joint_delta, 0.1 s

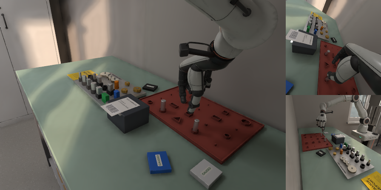R joints 15 34 80 21 75 -116, 708 -31 112, 1 1 -100, 48 88 1, 21, tips 21 36 176, 21 96 178, 9 62 105, -14 57 93, -30 55 85. Torso joints 479. Base. Camera 278 -319 394, 57 68 -46, 78 -63 3

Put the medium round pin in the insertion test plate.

R502548424442602419501t500500500i500500500m500500500r500500500l501500500 B500500500
